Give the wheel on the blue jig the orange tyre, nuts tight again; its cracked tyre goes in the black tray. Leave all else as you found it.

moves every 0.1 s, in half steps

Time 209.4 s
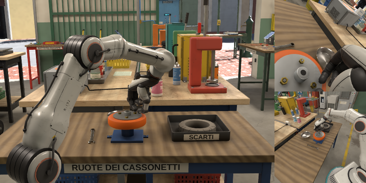C513 R500605598497600503443495582003t524549655i525585657m509562605r486557594l470556584e459525493

R480498505499500498500
R477498479
R469496470
R465498470501500502500t507500500
R480500472t508503499
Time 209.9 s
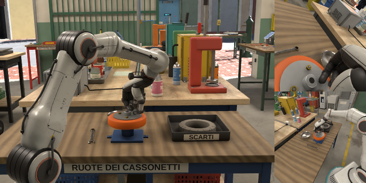C513 R494605594498600504443496582005t524547655i525585657m509562605r486557594l470556584e455521490

R506500475t504504499
R526500489t500501500
R532500506
R534500517t498499500
R533498519
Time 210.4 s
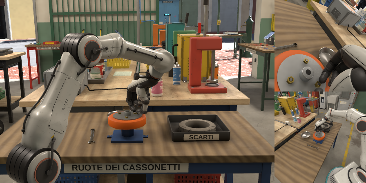C513 R500605595497600503443496582003t525549655i525585657m509562605r486557594l470556584e457523491

R513500520
R491498520
R473496505
R467496488
R466496479t500501500
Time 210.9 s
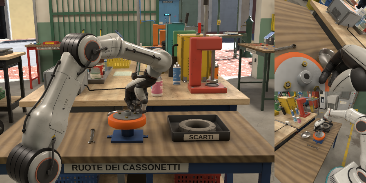C513 R497605596498600503443496582006t523546655i525585657m509562605r486557594l470556584e457523492

R467498478
R484500475t502504499
R507500477
R524498490t501501500
R532500506
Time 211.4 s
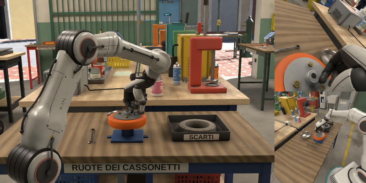C513 R496605592497600504443495582003t525549655i525585657m509562605r486557594l470556584e455521489

R534500517t500499500
R538498519
R517500513
R494498506
R489496502
